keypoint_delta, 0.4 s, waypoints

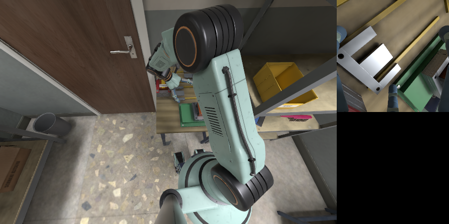R 92 591 433, 61 79 3, 43 -31 -85, 142, tips 0 -80 146, 69 40 147, -69 40 147. Base. Camera 1492, 0 91 42, 100 0 0

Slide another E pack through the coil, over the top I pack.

R501512506498500500498502499t500500500i500500500m500499500 B499500500
